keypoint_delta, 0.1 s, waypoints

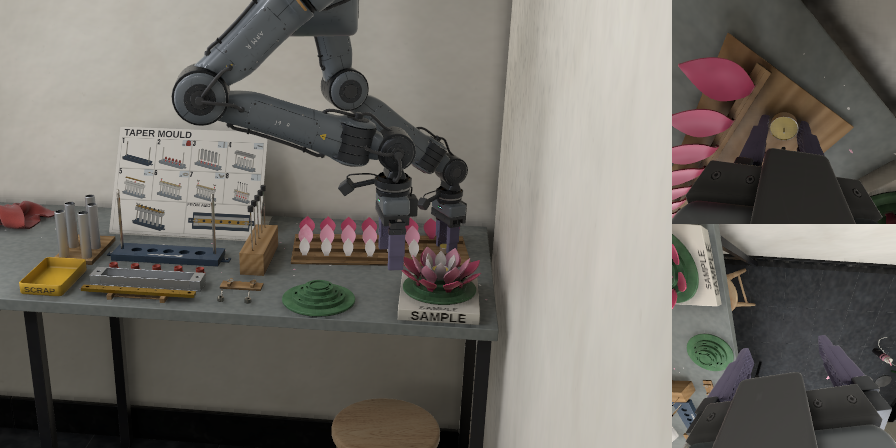R 112 656 1572, 0 100 0, 12 0 -99, 94. L 299 873 2151, 0 100 0, 41 0 -91, 42. Base. Camera 898, 0 36 93, 100 -1 0

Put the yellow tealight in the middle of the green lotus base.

R501500500 L500500500495500510505500490 B501500500
